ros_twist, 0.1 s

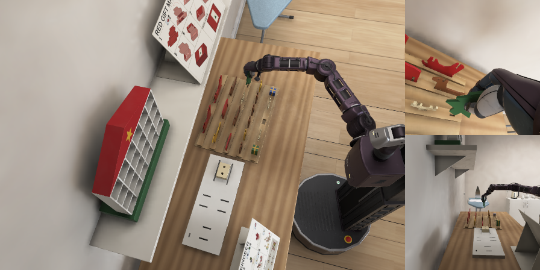R 529 -553 203, 0 0 -100, 76 -65 0, 2, tips 11 32 104, 17 46 105, 4 47 105, -10 58 102, -23 59 92. Base. Camera 656 526 1794, 7 -42 -90, -100 1 -8

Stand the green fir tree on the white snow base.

twist: {linear: {x: 0.019, y: -0.002, z: -0.012}, angular: {x: 0.00, y: 0.00, z: 0.00}}
gripper: {position: 0.000}
thumb: {thumb_x: 0.000, thumb_y: 0.000, thumb_z: 0.000}
index: {index_x: 0.000, index_y: 0.000, index_z: 0.000}
middle: {middle_x: 0.000, middle_y: 0.000, middle_z: 0.000}
ring: {ring_x: 0.000, ring_y: 0.000, ring_z: 0.000}
little: {little_x: 0.000, little_y: 0.000, little_z: 0.000}
cmd_vel: {linear: {x: 0.000, y: 0.000}, angular: {z: 0.00}}
